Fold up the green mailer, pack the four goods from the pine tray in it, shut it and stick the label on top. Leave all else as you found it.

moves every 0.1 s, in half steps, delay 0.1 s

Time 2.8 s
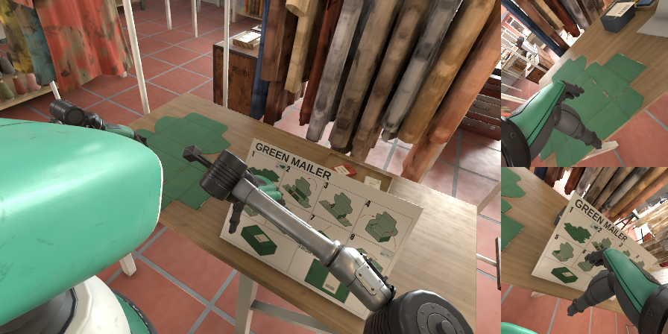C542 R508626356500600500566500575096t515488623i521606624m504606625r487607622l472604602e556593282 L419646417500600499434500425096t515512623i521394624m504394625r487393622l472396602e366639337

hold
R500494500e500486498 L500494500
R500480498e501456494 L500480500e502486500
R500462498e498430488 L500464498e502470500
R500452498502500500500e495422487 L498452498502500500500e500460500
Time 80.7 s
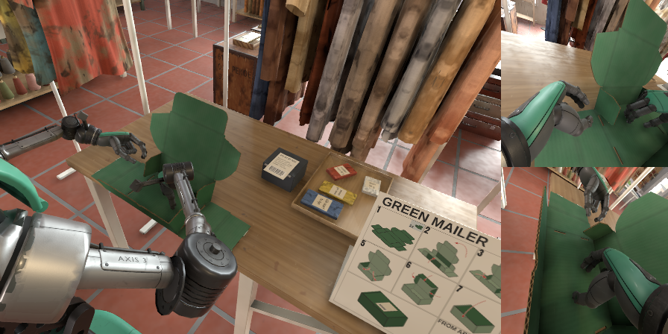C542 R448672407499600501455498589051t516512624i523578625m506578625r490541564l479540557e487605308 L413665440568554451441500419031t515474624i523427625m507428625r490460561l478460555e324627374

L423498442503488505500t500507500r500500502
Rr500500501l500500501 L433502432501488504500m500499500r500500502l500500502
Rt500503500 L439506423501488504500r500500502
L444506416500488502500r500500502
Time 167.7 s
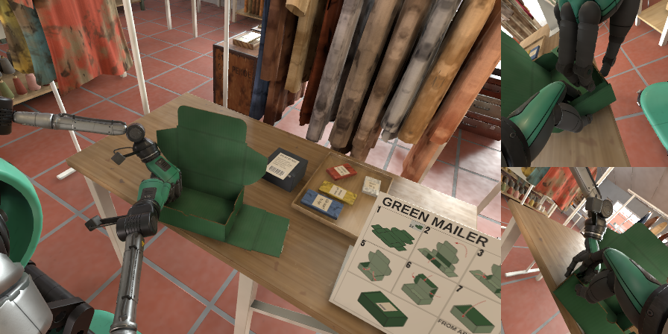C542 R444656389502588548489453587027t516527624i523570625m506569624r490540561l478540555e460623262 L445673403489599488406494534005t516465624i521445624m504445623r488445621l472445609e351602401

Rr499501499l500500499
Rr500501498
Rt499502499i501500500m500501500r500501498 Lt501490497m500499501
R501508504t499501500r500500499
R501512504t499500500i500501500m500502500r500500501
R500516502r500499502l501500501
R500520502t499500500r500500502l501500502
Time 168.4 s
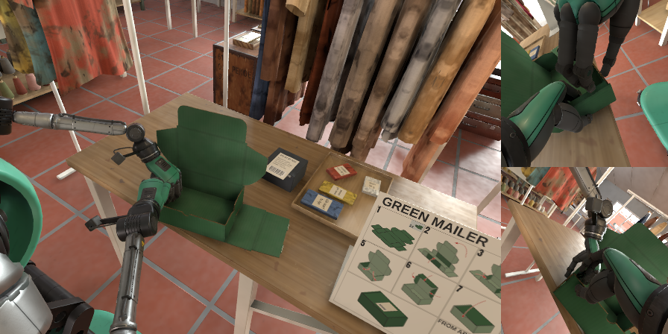C542 R444656389502588548489452587028t516526624i524570625m506569624r490541560l478540554e460623262 L445673403489599488406494534005t516465624i521445624m504445623r488445621l472445609e351602401

R502522502r500500502
R502526502t500502500i500498501
R502528502t500504499i500497500m500499500r500500499
R502532502t500505499i500496500m500498500r500500498l500500498
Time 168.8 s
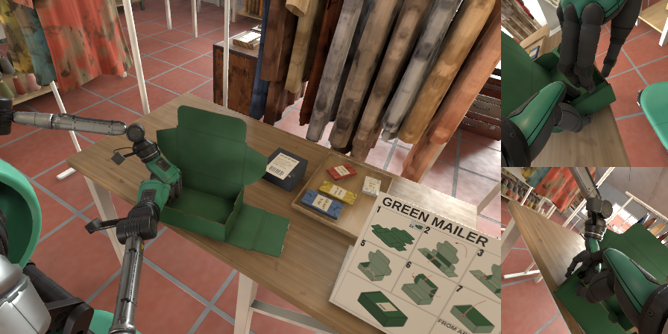C542 R444657389502587550489450586029t515527624i523571625m506570624r490541562l479540556e460623261 L445673403489599488406494534005t516465624i521445624m504445623r488444621l472445609e351602401

Rt500503499r500500497
Rt500502500i500496500r500501498
Rl500501499
Rt500501500m500501500
R503530504
Rt500499500i501497500r500499501l500500501
Rm500501500r500499502l501499502 Lt501486495i499506498
R503534504 Lt502475490i499511496m500503500r500500501
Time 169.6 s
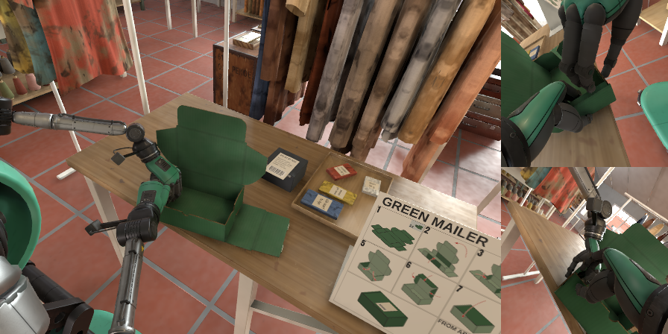C542 R444657389502586551489450586028t516528624i523573624m506569624r490542559l478541554e460623261 L445673403489599488406494534005t516465624i521445624m504445623r488444621l472445609e351602401

R502538502t500503499i500495500m500499500 Lt504465483i499517493m500506498r500501500l500501500
R502540502t500504499r500501499l500500499 Li499517492
R502542502 Lt504465482i499518491m500507497r500502499
R505544503t500503500 Li501518492
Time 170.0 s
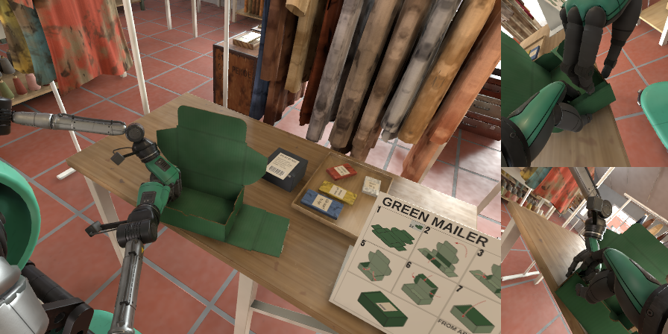C542 R444657389502586552489449585029t515528623i523575624m506569624r490541561l479540555e459623260 L445673403490599488406494534004t515463624i518445624m504444624r488444621l472446609e351602401

R505544503 Lt505466482l501501500
Ri499487500r500499500 Li492519490
R508536500r500499501l500500501
hold
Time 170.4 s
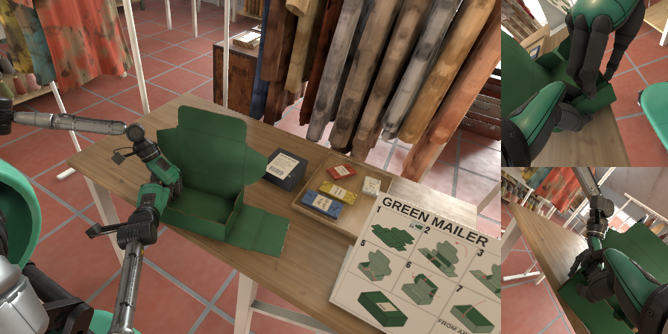C542 R443659389501586552489449585030t516529623i525581625m506568624r490542560l479540554e459623260 L445674404490599488406494534003t517463624i528446624m504445623r488445621l473446609e351602401

hold
hold
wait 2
R508526500t500501500i499492500
R508516498t500499500i500499500
